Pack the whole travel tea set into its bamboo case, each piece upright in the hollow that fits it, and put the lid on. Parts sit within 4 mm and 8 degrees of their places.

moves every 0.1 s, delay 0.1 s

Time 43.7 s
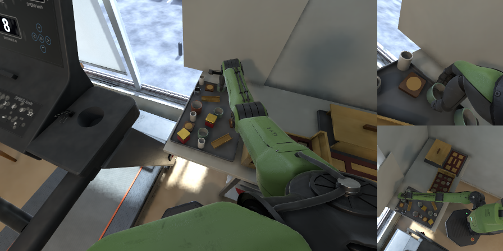C557 R550653420500600500520500598041t515519625i524575625m506576625r490540565e551596323

R500498500t501515497i499492499m500492498r500500497
R500487500r500500497
R500474500500501500500
R500465500r500500497
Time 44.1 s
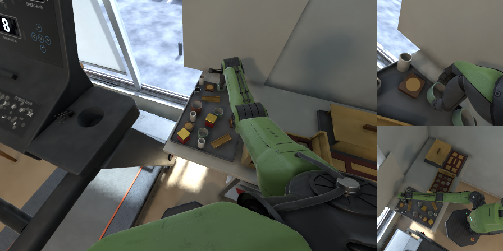C557 R550649420500600500520500598040t515520624i524575625m507575625r490540561e551597323

R500465500500501499500
R500476500r500501497
hold
hold
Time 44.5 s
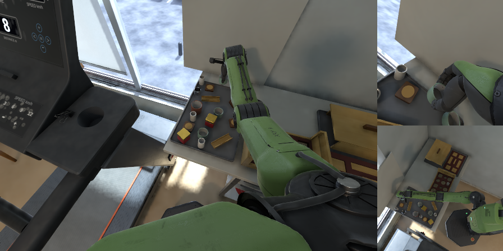C557 R550638420501600500521500598039t515520624i523574625m507575625r490541558e552596323

Rr500501499
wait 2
R499500500500500500500i500494499r500501499
hold
R499499500
hold
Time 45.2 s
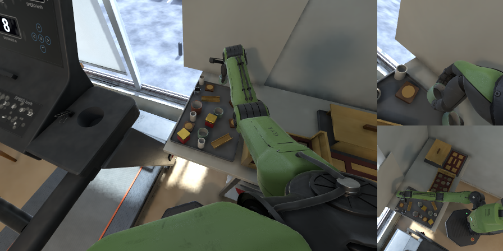C557 R550638420501600500521500598039t515520624i524574625m507575625r490543556e552596323

hold
hold
B496500498
B484500490
B469501478
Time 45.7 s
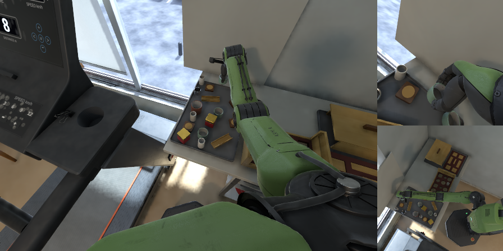C557 R550638420501600500521500598039t515520624i524574625m507575625r490543556e552596323

R502497496 B455501468
R503496495 B447502464
B445502463
B450502466
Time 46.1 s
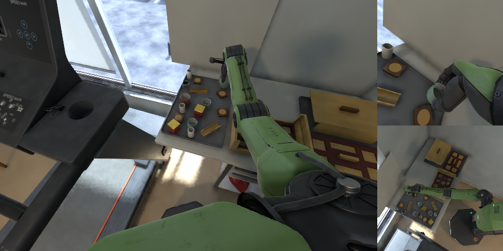C557 R550638420501600500521500598039t515520624i524574625m507575625r490543556e551596323

B462501475
B477500486
R498502503
hold
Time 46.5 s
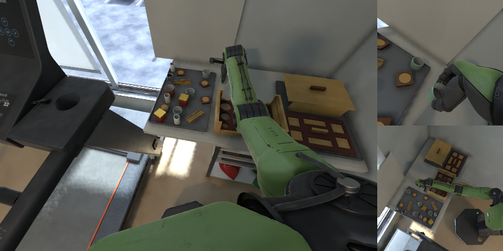C557 R550637421501600501521499598039t515520624i524574625m507575625r490543556e551596324

hold
hold
hold
hold
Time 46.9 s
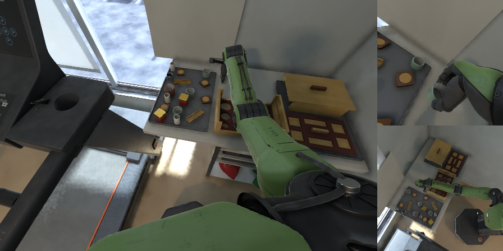C557 R550638420501600500521500598039t515520624i524574625m507575625r490543556e552596323

hold
hold
hold
R500499499
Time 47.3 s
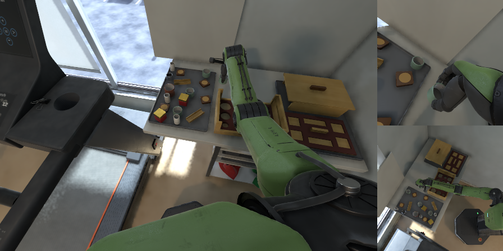C557 R550638420501600500521500598039t515520624i524574625m507575625r490543556e552596323

R500498500
R500490500501501500500
R500480498502502501500
R500474491501503501500
